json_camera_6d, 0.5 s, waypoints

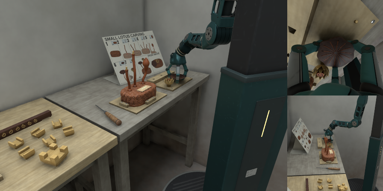R 199 -100 1196, 1 91 42, 81 24 -54, 61, tips 0 -42 152, 33 19 151, -32 18 151. Base. Camera 443, -1 -91 -42
{"arm": {"position": [0.199, -0.100, 1.196], "rotation": [0.589, -0.347, 0.730, 0.808, 0.238, -0.539], "gripper": 0.061, "thumb": [0.000, -0.042, 0.152], "index": [0.033, 0.019, 0.151], "middle": [-0.032, 0.018, 0.151]}, "base": [0.000, 0.000, 0.000]}

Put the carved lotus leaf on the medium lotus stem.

{"arm": {"position": [0.193, -0.132, 1.126], "rotation": [0.512, -0.368, 0.776, 0.859, 0.207, -0.468], "gripper": 0.046, "thumb": [0.000, -0.037, 0.151], "index": [0.027, 0.016, 0.150], "middle": [-0.026, 0.015, 0.150]}, "base": [0.000, 0.000, 0.000]}
